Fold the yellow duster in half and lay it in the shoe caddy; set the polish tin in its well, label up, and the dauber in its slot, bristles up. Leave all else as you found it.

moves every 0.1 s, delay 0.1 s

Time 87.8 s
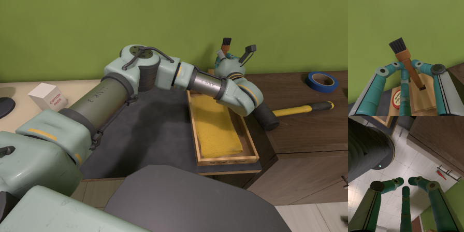C551 R601573283499600500600501507013t500486646i513507646m487507646e645522228 L549584388495509599600493505014t500522647i509493648m492491647e483561336 E519550

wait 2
L500500498502498500500
L500501497503496499500
L501503496504496499500
L500504497503496499500
L500504497
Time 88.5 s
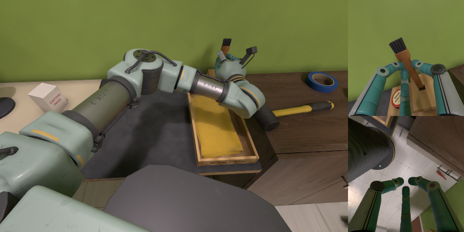C551 R601573283499600500600501507013t500486646i513507646m487507646e645522228 L549585387492506599599493509014t500522647i509493648m492491647e486564335 E519550

L499503498
L499503499501499500500
L498505499
L499505499
L498505499
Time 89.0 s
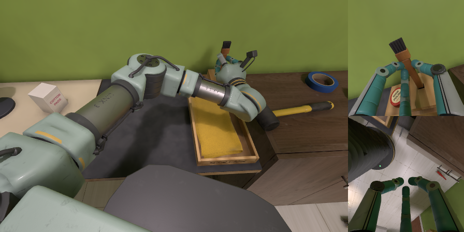C551 R601573283499600500600501507013t500486646i513507646m487507646e645522228 L549587387490505599599493510014t500522647i509493648m492491647e487566334 E519550

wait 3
L499499499
hold
hold
L499502499
L499507499
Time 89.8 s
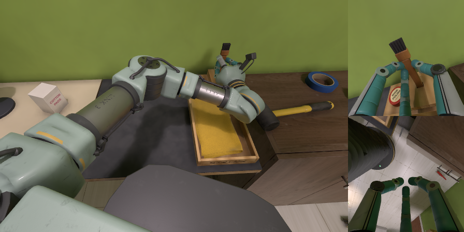C551 R601573283499600500600501507013t500486646i513507646m487507646e645522228 L549589387490505599599493510014t500522647i509493648m492491647e487566334 E519550

L498514499
L498519499e504506497
L498520499
L499517499
hold
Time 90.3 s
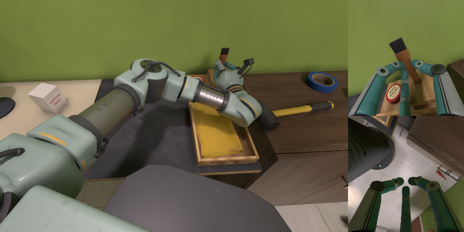C551 R601573283499600500600501507013t500486646i513507646m487507646e645522228 L549594387490505599599493510014t500522647i509493648m492491647e488569333 E519550

hold
hold
L498499499
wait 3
Lt500503499i502499500m498499500
hold
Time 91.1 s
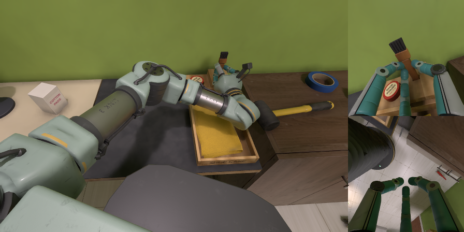C551 R601572283499600500600501507013t500486646i513507646m487507646e645522228 L549597387490505599599493510015t500523647i510493648m492491647e488570333 E519550

Lt500503499i503499500
Lt500503499m497499500
Lt500505500i502499500
Lt500506501i503499500m497500500
Lt500507501m497500500
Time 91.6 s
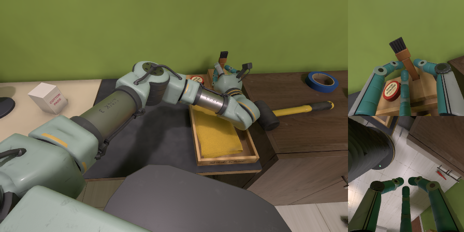C551 R601572283499600500600501507013t500486646i513507646m487507646e645522228 L549597387490505599599493510024t500529646i513491648m488490647e488570333 E519550

Lt500506501i503499500m496501500
Lt500506500i503499500m497500500
Lt500505500m497500500
Lt500505500i503499500m496501500
Lt500506500
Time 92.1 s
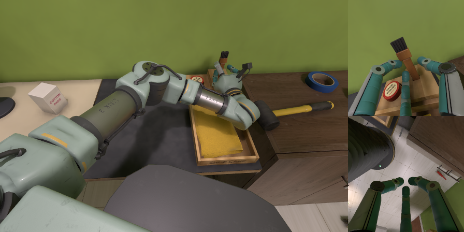C551 R601572283499600500600501507013t500486646i513507646m487507646e645522228 L549596387490505599599493510034t500538647i517490648m485491647e489570333 E519550

Lt500506500i502499500m496501500
Lt500505499i502499499
Li501499499
L499499496i500500499m497499500
L498498493
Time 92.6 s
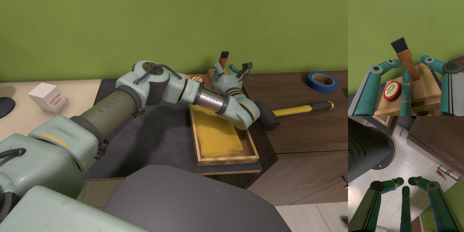C550 R601572283499600500600501507013t500486646i513507646m487507646e645522228 L549596387490505599599493510040t500545646i519489647m484491646e488569333 E519550

L498496485m498498500
L497492478m498497500
L498484471
L499477467m500499500
L500465469m500501500
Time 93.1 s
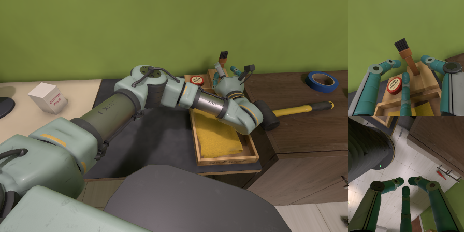C551 R601572283499600500600501507013t500486646i513507646m487507646e645522228 L549593379490505599599493510043t500545646i518489647m481488646e487573332 E519550

L500456472
L500447477
L500446479e505512494
L500452483e508513492
L499463487e508513492
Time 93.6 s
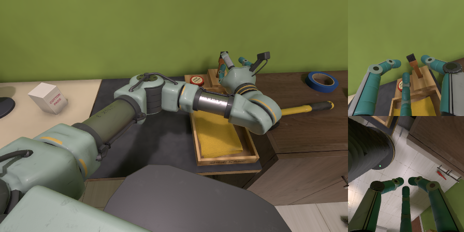C551 R601572283499600500600501507013t500486646i513507646m487507646e645522228 L550575370491506599599492510042t500545646i518489647m481490646e488579330 E519550

L499476492e506507495
Le503502498
L499494498
hold
hold
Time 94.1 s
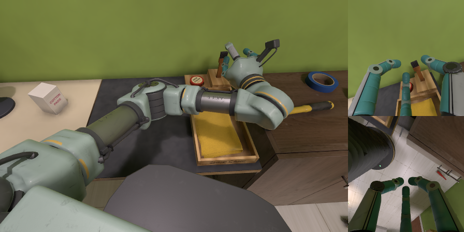C551 R601572283499600500600501507013t500486646i513507646m487507646e645522228 L550570369490505599599493510042t500545646i518489647m481490646e489581329 E519550

hold
hold
hold
hold
hold
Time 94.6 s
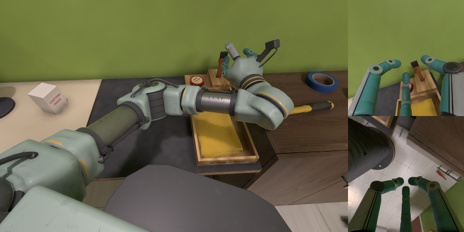C551 R601572283499600500600501507013t500486646i513507646m487507646e645522228 L550570369490505599599493510042t500545646i518489647m481490646e489581329 E519550

hold
hold
hold
hold
hold
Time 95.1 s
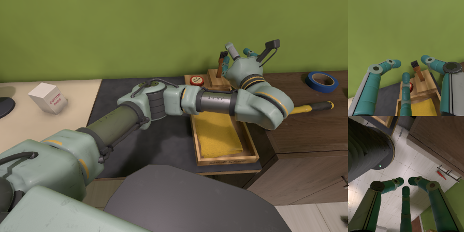C551 R601572283499600500600501507013t500486646i513507646m487507646e645522228 L550570369490505599599493510042t500545646i518489647m481490646e489581329 E519550

done
